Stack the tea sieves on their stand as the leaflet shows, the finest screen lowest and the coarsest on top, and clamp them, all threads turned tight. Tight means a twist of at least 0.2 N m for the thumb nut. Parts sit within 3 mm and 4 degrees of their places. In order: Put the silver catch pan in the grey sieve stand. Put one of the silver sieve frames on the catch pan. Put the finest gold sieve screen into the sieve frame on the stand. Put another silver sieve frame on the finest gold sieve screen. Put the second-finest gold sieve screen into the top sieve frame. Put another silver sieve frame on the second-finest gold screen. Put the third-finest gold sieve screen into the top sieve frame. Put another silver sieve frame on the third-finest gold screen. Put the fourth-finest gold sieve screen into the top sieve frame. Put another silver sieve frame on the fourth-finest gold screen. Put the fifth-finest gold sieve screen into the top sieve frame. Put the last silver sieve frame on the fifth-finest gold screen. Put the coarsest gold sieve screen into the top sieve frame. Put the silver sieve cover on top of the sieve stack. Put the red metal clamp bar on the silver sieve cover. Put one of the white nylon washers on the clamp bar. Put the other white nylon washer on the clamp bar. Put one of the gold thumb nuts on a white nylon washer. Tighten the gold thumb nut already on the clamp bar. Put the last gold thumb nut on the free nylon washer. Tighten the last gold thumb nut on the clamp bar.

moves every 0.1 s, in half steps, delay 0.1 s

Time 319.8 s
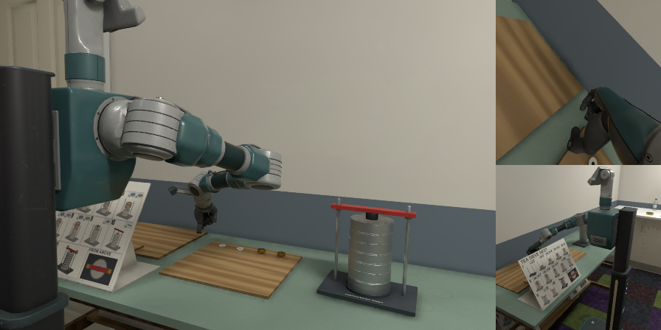C505 R467596552500600500506500600021t517521606i517572608m506543574r490540566l479540560e516527464

B495456468
B495463473
B497471479
B498480486
B499490493
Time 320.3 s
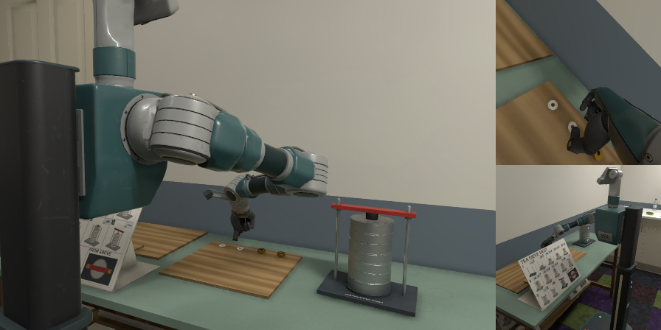C505 R494596537500600500515500599021t517521606i517572608m506543574r490540566l479540560e533527446

hold
hold
hold
hold
R499500498
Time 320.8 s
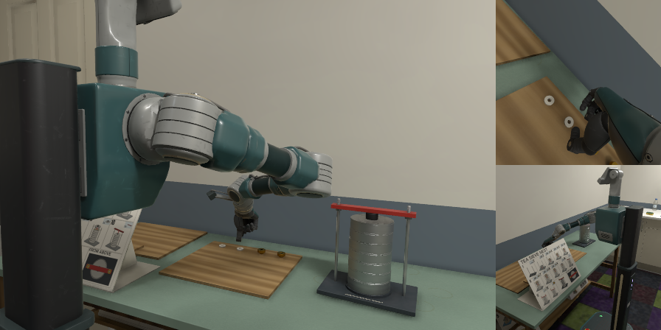C505 R495596536500600500515500599021t517521606i517572608m506543574r490540566l479540560e536527443

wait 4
R497502500
hold
hold
R497500500
hold
hold
R497516500
R498530501
